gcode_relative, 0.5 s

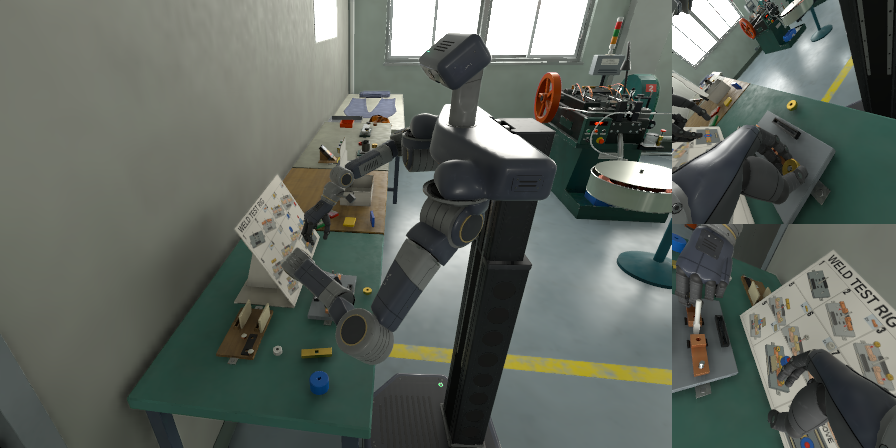R 421 -256 113, -1 0 -100, 82 57 0, 41, tips 15 19 125, 24 75 126, 6 74 125, -10 40 66, -21 39 60. L 369 13 42, 2 -1 -100, 48 88 0, 10, tips 37 -34 121, 24 -67 126, 5 -53 122, -10 -42 56, -22 -42 51. Base. Camera 279 915 805, 6 -88 -47, -100 -6 -2

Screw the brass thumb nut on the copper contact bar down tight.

T1 G91 G1 X-0.2 Y0.3 Z0.2 A0.0 B0.0 C0.0 S41.3
T2 G91 G1 X-0.9 Y0.1 Z-0.9 A0.3 B-0.1 C24.2 S45.7
T2 M100 (thumb) -16.4 16.0 2.2
T2 M100 (index) -0.2 -8.6 -0.7
T2 M100 (middle) 0.6 -25.8 1.4
T2 M100 (ring) 0.2 1.7 6.1
T2 M100 (little) 0.1 1.5 4.9
